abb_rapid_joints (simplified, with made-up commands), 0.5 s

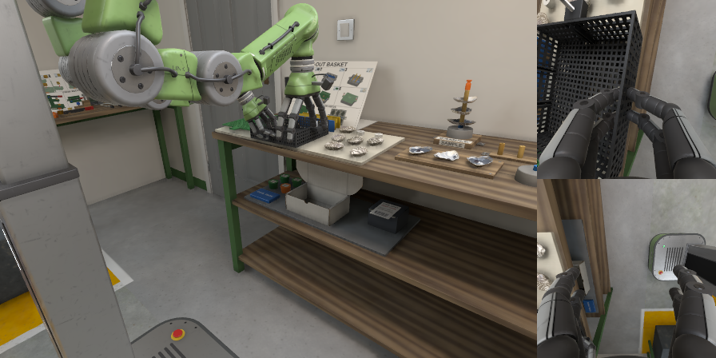R joints -3 -25 92 46 120 148 -57, 475 -176 950, 0 0 -100, -100 0 0, 126, tips 18 -74 147, 18 74 147, -18 74 147, -18 -74 147. L joints 1 7 44 47 49 -91 29, 656 117 849, 37 -35 -86, -93 -14 -34, 0, tips 19 6 145, 18 -8 146, -18 -8 146, -18 7 146. Torso joints 717. Base. Camera -193 -705 1180, 65 65 -40, 69 -72 -6
T_ROB_R: MoveAbsJ [-3.0,-25.1,92.0,45.9,120.2,147.8,-57.0], v10, fine, tool0;
T_ROB_R: g_MoveTo 126.1;
T_ROB_R: Set_thumb [18.4,-73.8,146.7];
T_ROB_R: Set_index [18.4,73.7,146.7];
T_ROB_R: Set_middle [-18.4,73.7,146.7];
T_ROB_R: Set_ring [-18.4,-73.7,146.7];
T_ROB_L: MoveAbsJ [0.9,6.8,44.3,47.1,48.6,-90.9,29.4], v10, fine, tool0;
T_ROB_L: g_MoveTo 0.0;
T_ROB_L: Set_thumb [18.6,6.2,145.3];
T_ROB_L: Set_index [18.4,-7.5,146.4];
T_ROB_L: Set_middle [-18.4,-7.5,145.7];
T_ROB_L: Set_ring [-18.4,6.9,145.6];
Set_torso [717.3];
Set_base [0.0,0.0,0.0];

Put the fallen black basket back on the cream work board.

T_ROB_L: MoveAbsJ [0.9,6.7,43.7,47.1,48.3,-89.8,28.6], v10, fine, tool0;
T_ROB_L: Set_thumb [18.6,-9.9,136.8];
T_ROB_L: Set_index [18.4,24.4,124.4];
T_ROB_L: Set_middle [-18.4,24.4,122.3];
T_ROB_L: Set_ring [-18.4,-21.2,127.5];
Set_base [0.1,0.0,0.0];
